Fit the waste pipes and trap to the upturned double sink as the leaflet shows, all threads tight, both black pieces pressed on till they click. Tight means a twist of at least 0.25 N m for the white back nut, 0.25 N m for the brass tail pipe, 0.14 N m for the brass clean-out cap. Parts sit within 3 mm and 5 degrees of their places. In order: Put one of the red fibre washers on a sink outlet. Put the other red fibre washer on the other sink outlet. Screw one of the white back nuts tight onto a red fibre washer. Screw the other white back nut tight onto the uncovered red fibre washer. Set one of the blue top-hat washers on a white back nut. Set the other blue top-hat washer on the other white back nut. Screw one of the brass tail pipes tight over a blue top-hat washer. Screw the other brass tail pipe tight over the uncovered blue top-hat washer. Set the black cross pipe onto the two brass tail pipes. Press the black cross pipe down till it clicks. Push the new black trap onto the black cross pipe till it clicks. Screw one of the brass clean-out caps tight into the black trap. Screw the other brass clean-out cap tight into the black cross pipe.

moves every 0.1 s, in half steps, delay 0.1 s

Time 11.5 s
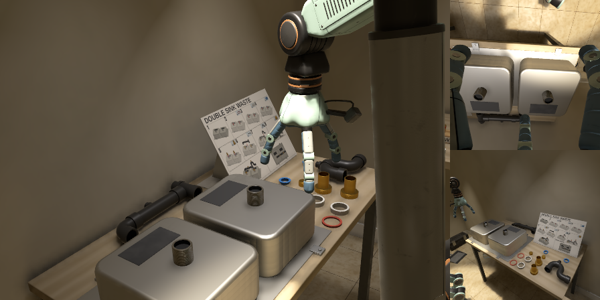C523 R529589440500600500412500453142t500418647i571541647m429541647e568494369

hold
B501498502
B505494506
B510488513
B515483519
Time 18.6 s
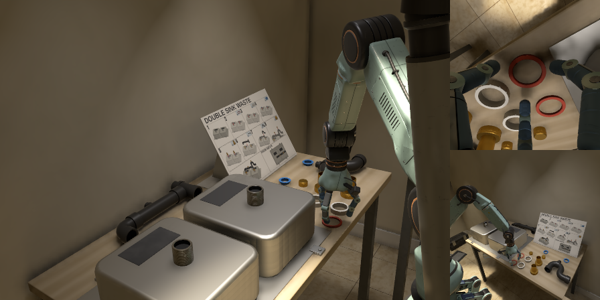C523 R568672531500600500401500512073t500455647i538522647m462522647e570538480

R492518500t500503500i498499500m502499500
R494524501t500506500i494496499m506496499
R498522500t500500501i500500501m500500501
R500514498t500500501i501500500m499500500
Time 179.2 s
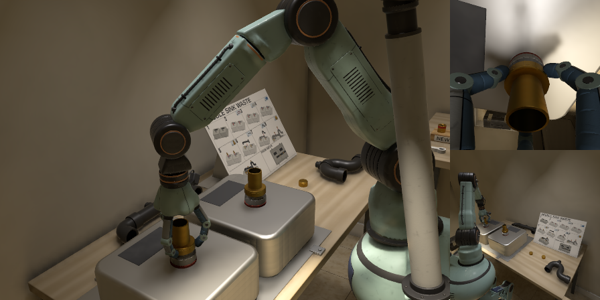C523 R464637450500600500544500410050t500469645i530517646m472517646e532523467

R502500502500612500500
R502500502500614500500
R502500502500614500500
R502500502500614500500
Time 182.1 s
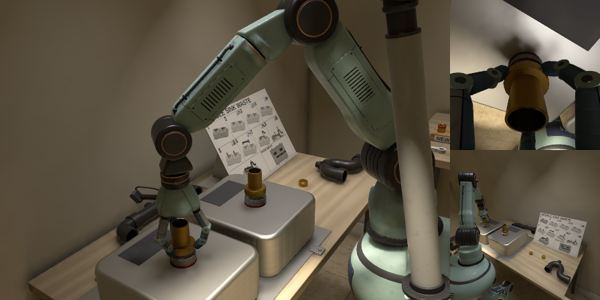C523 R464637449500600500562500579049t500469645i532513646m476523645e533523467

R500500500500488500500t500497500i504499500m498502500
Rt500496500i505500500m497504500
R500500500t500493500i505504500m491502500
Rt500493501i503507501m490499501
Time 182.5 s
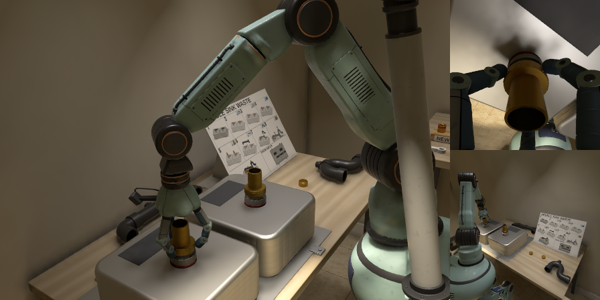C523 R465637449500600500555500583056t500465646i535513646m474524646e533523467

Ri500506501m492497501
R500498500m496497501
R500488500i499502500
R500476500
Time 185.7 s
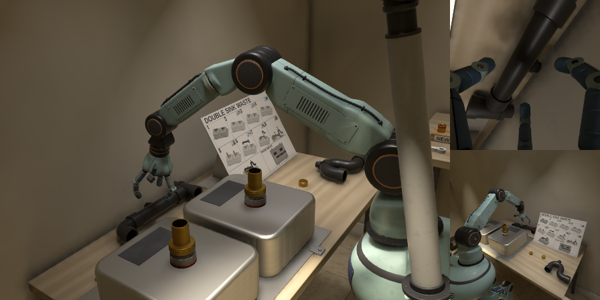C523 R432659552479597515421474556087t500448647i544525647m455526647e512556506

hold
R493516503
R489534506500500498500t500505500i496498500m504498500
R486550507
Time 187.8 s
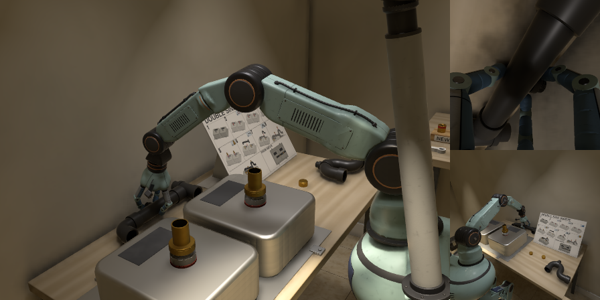C523 R429673555480597515421475556041t500465646i521516644m481515643e507567509

Rt500534485i471478480m524480484
Rt500530488i475479484m520481487
Rt500528489i478479486m518482489
Rt500527490i480480487m516482490
R500496500t500525491i482480489m514483492
R500482500t500524492i484481490m512483493
R500464498t500524492i485481491m511484493
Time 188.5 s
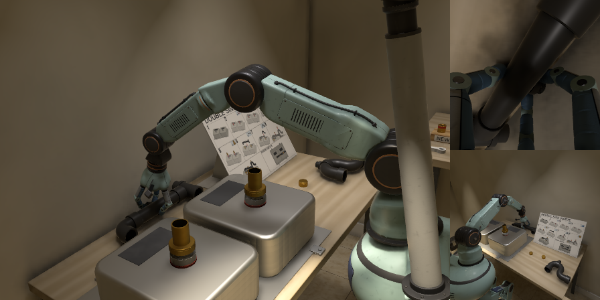C523 R429673555480597515421475556040t500464646i521515645m481514644e507566509

R500434492t500523492i487482491m510485493
R498406481t500522493i490483493m509487494
R496390462t500521493i492484494m507488495
R491386445i493484495m505488496
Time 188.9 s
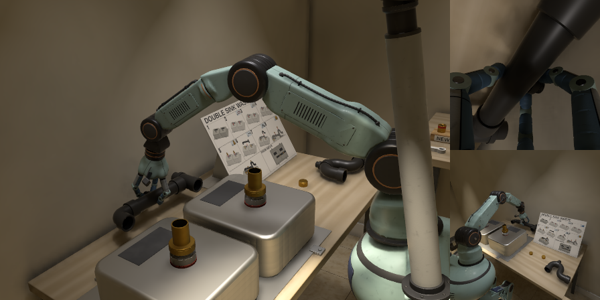C523 R429659553480597515421475556041t500463647i520515645m480513645e510559506

R490400439502498500500t500520494i494484495m504489497
R490412441504498503500i494485495m503489497
R491422443511498515500t500520494i495485495
R493428443521498529500
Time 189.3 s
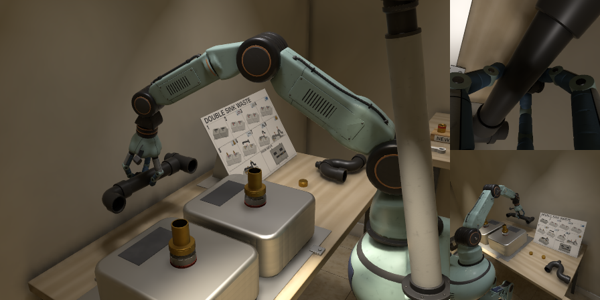C523 R426635539477596518422471555041t500463647i521514645m480513645e517541495

R497432444527500536500t500520494m502489498
R497434444529500539500i496486496m501489498
R496444448525498536500
R497454456522498531500t500519494m501489497
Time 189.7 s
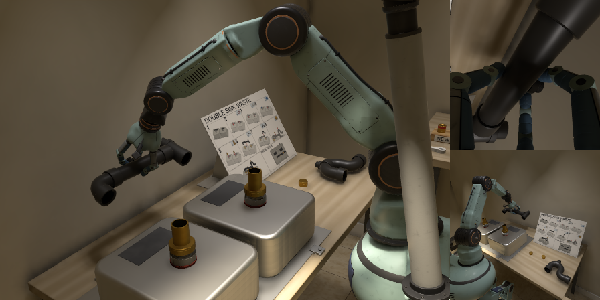C523 R425620527452580535434440545042t500462647i521514645m479512645e530527485

R496460462521500527500i497487496m500490497
R494456458521500527500
R494448452522500531500
R492448451519498528500t500523492i494485494m504488496
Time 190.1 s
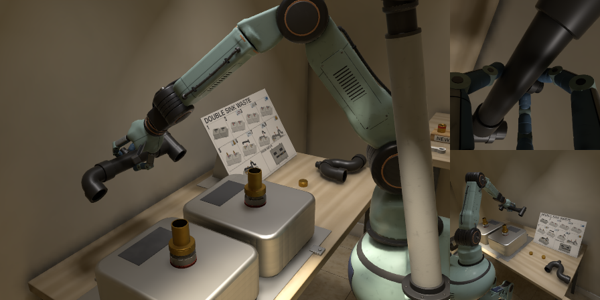C523 R423610518436562546448421534042t500462647i521513645m479512645e536522479

R492458461511498517500t500525492i493483494m506487496
R494474478505500505500t500525491i492483493m506487495
Rt500526491i493482494
Rm505487496
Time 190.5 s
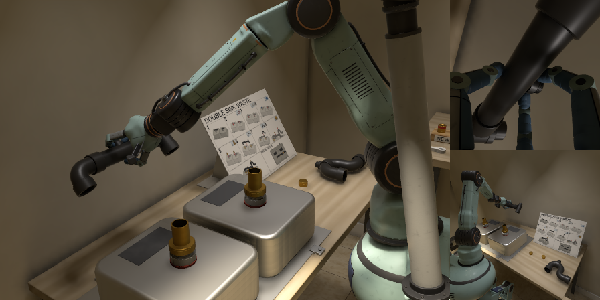C523 R422602511430551550457414527041t500462647i520513644m479511644e537521477

Ri493483494
hold
Rt500525491i494484494m504487496 B498499500
B492495500
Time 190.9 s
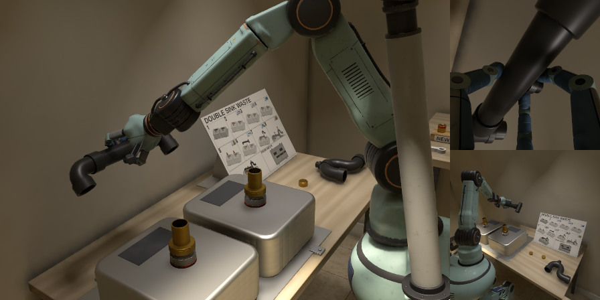C523 R422602511430551550457414527041t500461647i520513645m479511645e538521477

Rt500524492i495485495m503488496 B482489500
R506496501500500502500 B472482499
Rt500525492i494484495 B463477499
B456473499
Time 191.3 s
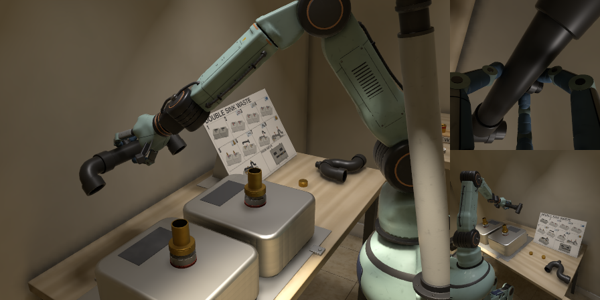C523 R432603513430551550457414527041t500461647i520513645m479511645e551521479

R502498498 B451469500
B448466500
B446466499
B446466499
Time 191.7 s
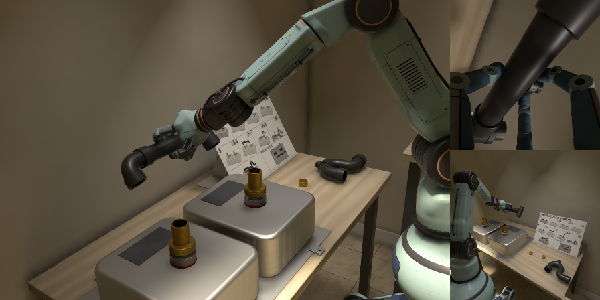C523 R458602517430551550457414528041t500461647i520513645m479511645e578521484

B449468499
B452470499
B457473499
B465477500
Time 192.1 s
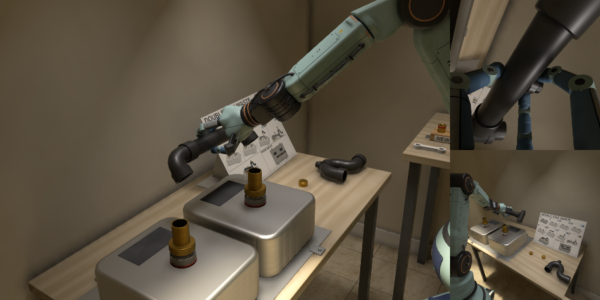C523 R485602522430551550458414528041t500461647i520513645m479511645e602521488

B474483500
B483490500
B493496500
hold
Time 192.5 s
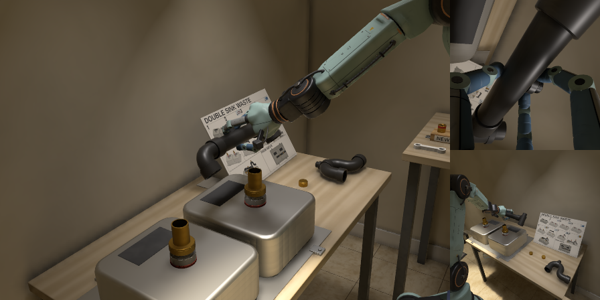C523 R497602524430551550458414528041t500461647i520513645m479511645e612521490

hold
hold
hold
hold
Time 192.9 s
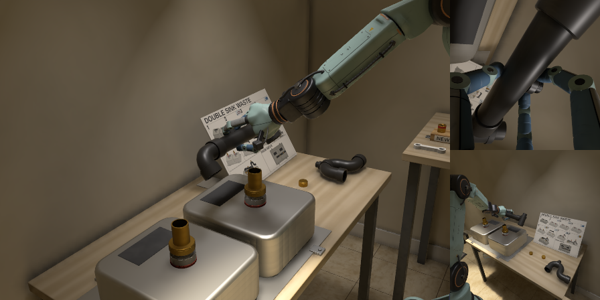C523 R496602524430551550458414528041t500461647i520513645m479511645e612521489

hold
R497496487502500502500
R496494471505500505500
R492492449512500513500
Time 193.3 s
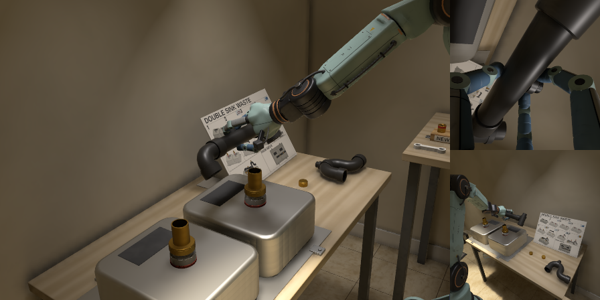C523 R496602522429549550459413527041t500461647i520513645m479511645e611521489

R490492432519500524500
R486492421528500534500
R483492417532498541500
R483492415532498541500
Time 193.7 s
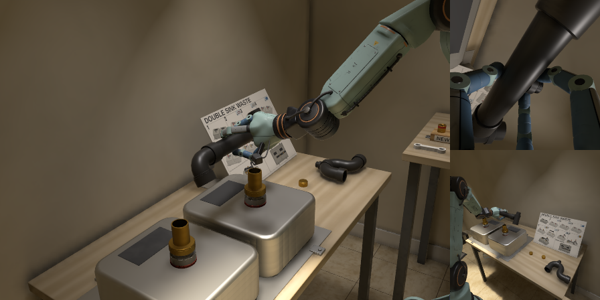C523 R493600507422525557477403512041t500461647i520513645m479511645e604525482

R483492415532498541500
R484496419532500541500
R485500423529500537500
R487506434521500525500
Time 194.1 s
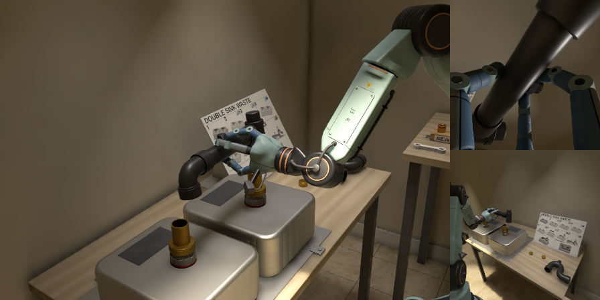C523 R490597489419487557508401489041t500461647i520513645m479511644e589539471

R492512449511500515500
R495520473505500507500
R498524491
R500514500
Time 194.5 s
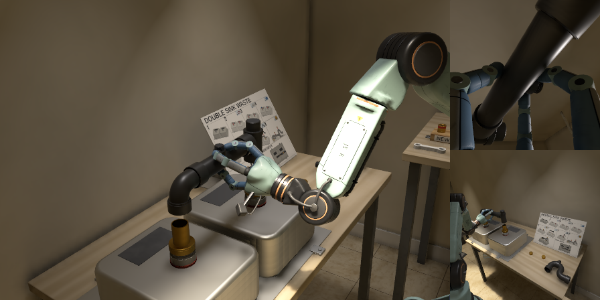C523 R488601479421475556518403482041t500461647i520513645m479511644e584547466

hold
hold
R500508502
R500516502500502498500
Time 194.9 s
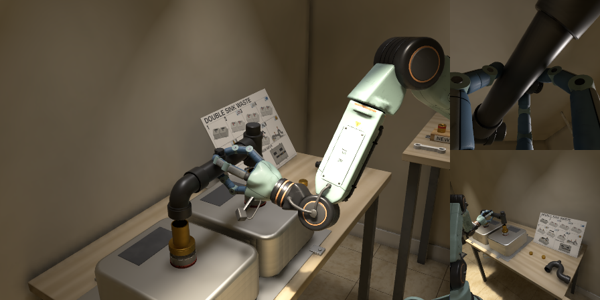C523 R488602479421475556518403482041t500461647i520513645m479511644e583547466

R500520500500504498500
R500520498
R500518500
R502516500
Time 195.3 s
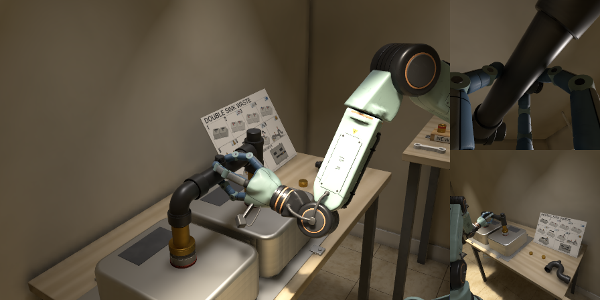C523 R488607479422475557517403481041t500461647i520513645m479511644e582550465

R502516500500500498500
R500514500
R500514502
R500512500
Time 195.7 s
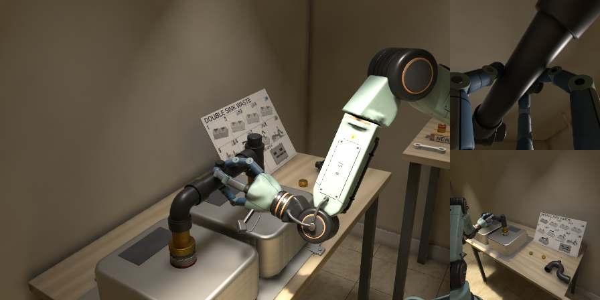C523 R488610479422476557516403481041t500461647i520513645m479511644e580552464

R500506500
hold
Rt500525491m503489497
hold
R502500500
R502506500
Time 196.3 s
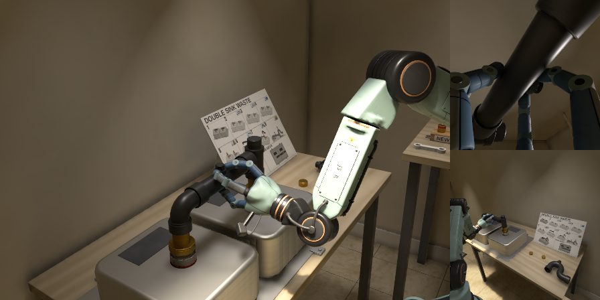C523 R488611479421476557516403481041t500461647i520513645m479511644e580553464

R500512500t500520494i492491496m503491498
R500510500t500507499i498496499m501497500
Rt500499500i501500500m499500500
R502502500t500496500i503501500m497501500
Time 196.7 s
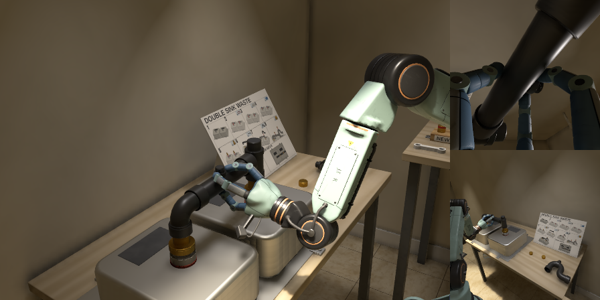C523 R488613479422476557516403481042t500461647i521514645m479512645e579555464

Rt500495500i504502500m495501500
Rt500483499i522511500m477512501
Rt500488500i526513500m473514501
Rt500495499i522510500m479513500
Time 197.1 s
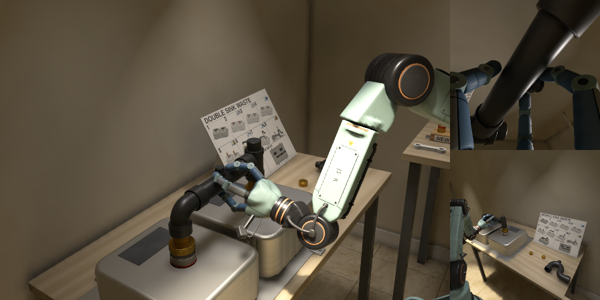C523 R488613479422476557516403481066t500450647i531519646m468518646e579555464

Rt500503500i508504500m493505500
R502500498i500499501m501500501
R512504492m503499501
R524508483
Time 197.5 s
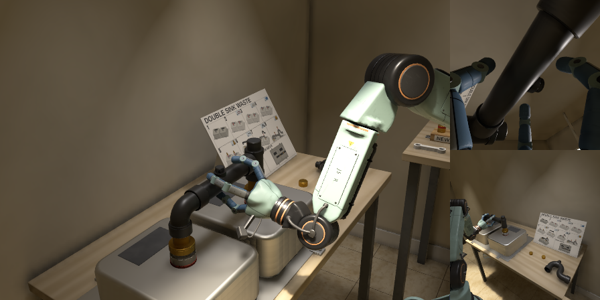C523 R489613479421476557516403481086t500450647i545526646m455526647e579554464

R541512468
R553512460i499500500
R551504462498500500500
R541488468493500496500
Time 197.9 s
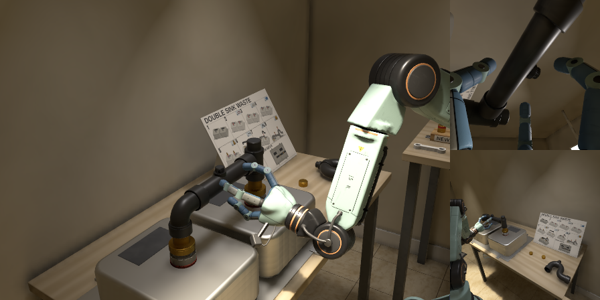C523 R497616473421476557516403481084t500450647i544525647m456525647e581554460

R521454486484500489500
R501424504473500480500
R488412520463502474500
R480410528454502468500
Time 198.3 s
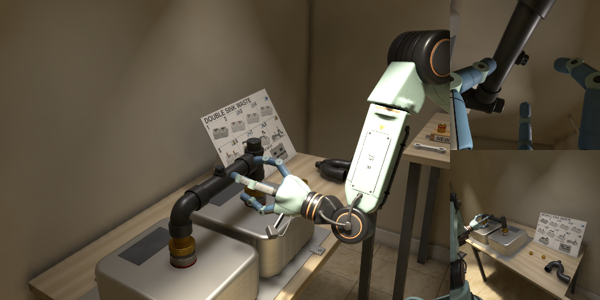C523 R501605470420494559505400496084t500450647i544525647m457525647e596534463

R477414532450502463500
R475416534448504463500
R472418537448506463500
R473420543450506463500
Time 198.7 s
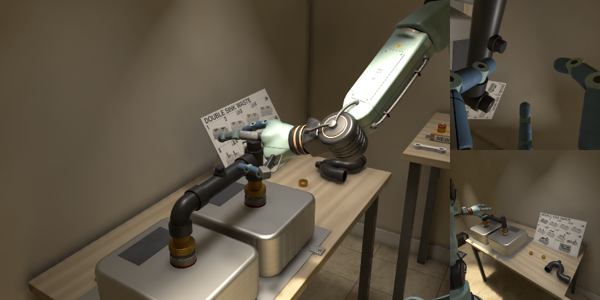C523 R497589477424532557482406529084t500450647i543525647m457525647e610522473

R475422552451508461500
R480434557451512461500
R489452565453512460500
R501474572455512460500
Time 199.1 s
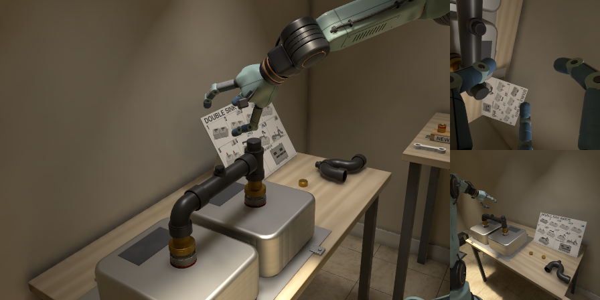C523 R492572489446574541460435565084t500450647i543525647m457525647e610521481

R518506569456514458500
R532536564456516456500
R540558553460516457500
R546572544464516458500
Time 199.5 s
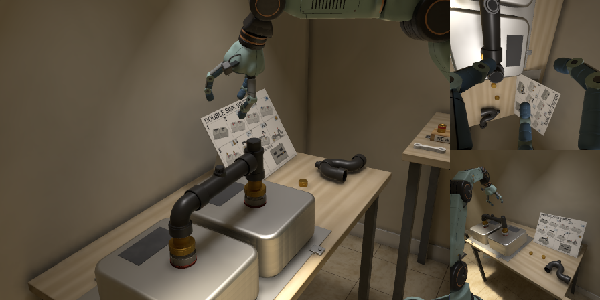C523 R496574502473594520454469583084t500450647i543525647m457525647e599529487

R548580536474512466500
R545582530483510476500
R529566516
R511542504
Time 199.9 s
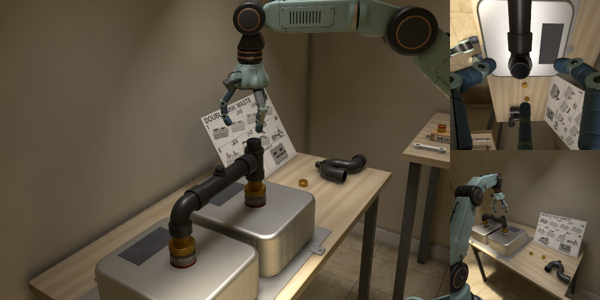C523 R508593511499600500459499591084t500450647i543525647m457525647e594535495

R504522499
hold
hold
hold
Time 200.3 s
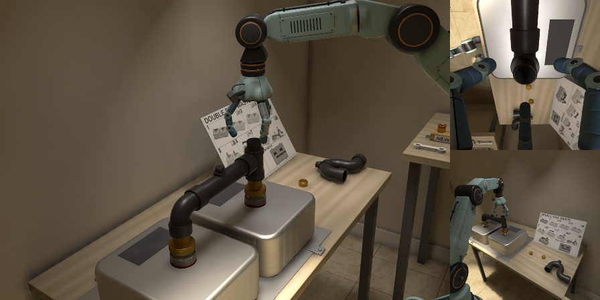C523 R509597511499600500459499591084t500450647i543525647m457525647e595534495

R500516502498500498500
R497536504
R497562504
R500580502
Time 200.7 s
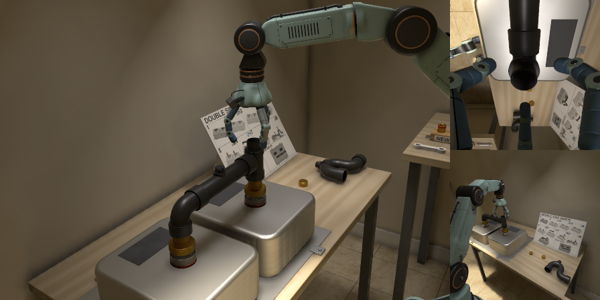C523 R508604511500600500459500591084t500450647i543525647m457525647e593536496

R500584500
R500576500
R500558500
R500538500
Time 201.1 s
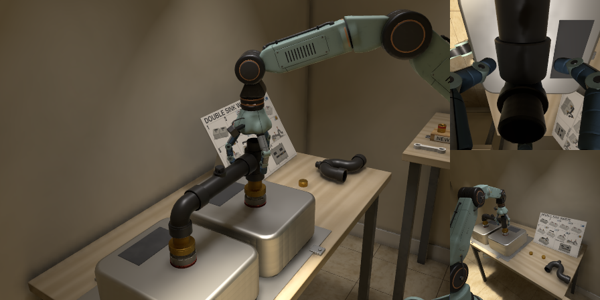C523 R508621511501600500459500591084t500450647i543525647m457525647e591538496

R500528500
R500524500
R500522500
R500522500
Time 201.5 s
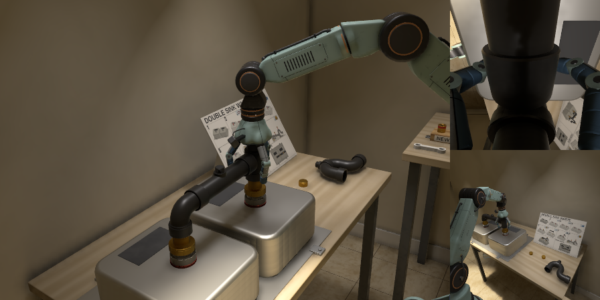C523 R508625511500600500459500591084t500450647i543525647m457525647e591539496

R500530500
R500536500
R500538500
R502542500
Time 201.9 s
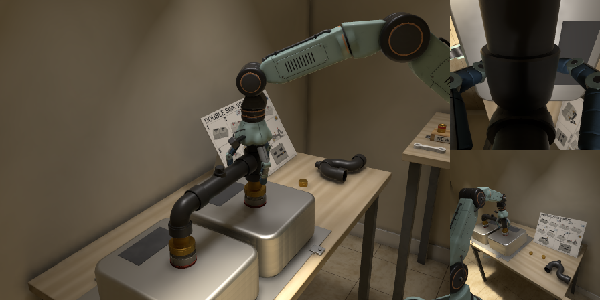C523 R508626511499600500459500591084t500450647i543525647m457525647e590539496

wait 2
R500532500
R500520498
R500506500
R500490500
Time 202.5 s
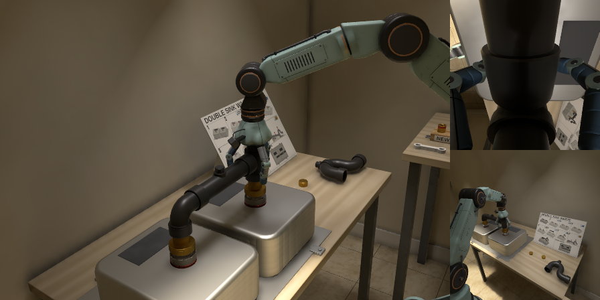C523 R508625511500600500459500591084t500450647i543525647m457525647e590539496

R500468500
R500444500
R502430498
R500422500
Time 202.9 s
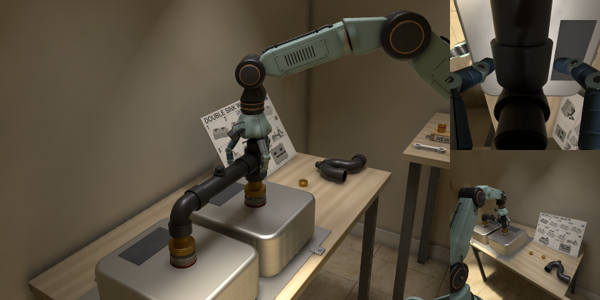C523 R508617511500600500459500591084t500450647i543525647m457525647e593537496

R500416500
R502410502t500504500i496498500m504498500
R508418512t500509499i489494499m511493499
R515432526500498500500t500504500i497498500m503498500
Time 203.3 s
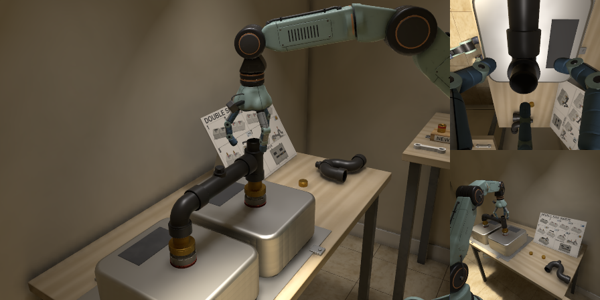C523 R509598512500600500459500591081t500452647i542524647m458524647e594535496

R532456554498496498500t500512498i486492497m514492497
R551480580498494498500t500498500i503502500m497502500
R563504601498490498500
R567524608497486495500
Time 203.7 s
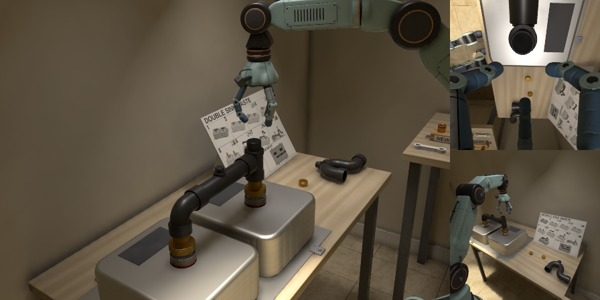C523 R517590526501600499455501590064t500459646i534520646m466520646e601531501

R567538608497484495500
R567546610497484495500
R566550608497484495500
R564554603497482495500
